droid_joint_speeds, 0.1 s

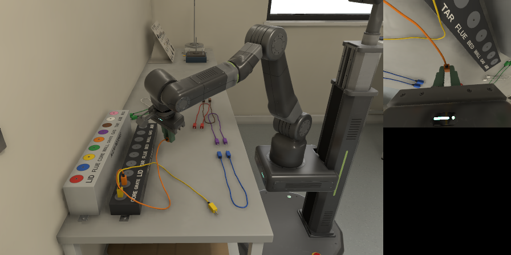R joints -37 40 58 -15 97 -12, 560 231 101, -4 -36 -93, 76 -61 20, 13. Torso joints 253. Base. Camera 494 1053 567, -1 -89 -46, -100 1 0

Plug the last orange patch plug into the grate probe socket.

[0.11, -0.07, -0.04, 0.05, -0.46, 0.41, 1.00, 0.000, 0.000, 0.000, 0.00]
